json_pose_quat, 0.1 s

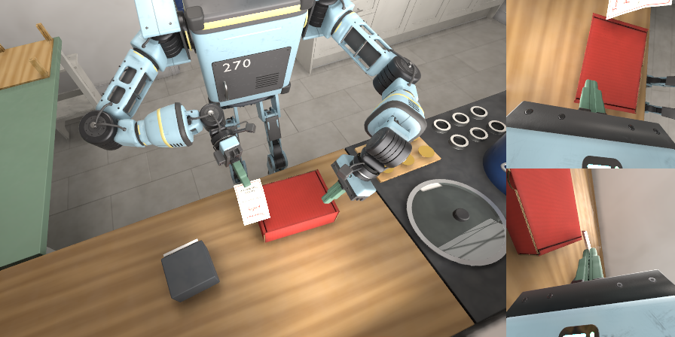R 488 -123 1004, 89 22 -40, 39 9 92, 0. L 583 82 973, 2 -55 -84, -100 -3 -1, 0. Base. Camera 866 -161 1629, -55 9 -83, 25 97 -6
{"right": {"position": [0.488, -0.123, 1.004], "rotation": [0.339, 0.517, 0.657, 0.432], "gripper": 0.000}, "left": {"position": [0.583, 0.082, 0.973], "rotation": [0.196, 0.687, -0.668, 0.209], "gripper": 0.000}, "base": [0.000, 0.000, 0.000]}

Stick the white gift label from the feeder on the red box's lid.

{"right": {"position": [0.487, -0.066, 1.001], "rotation": [0.352, 0.508, 0.645, 0.450]}, "base": [0.000, 0.000, 0.001]}
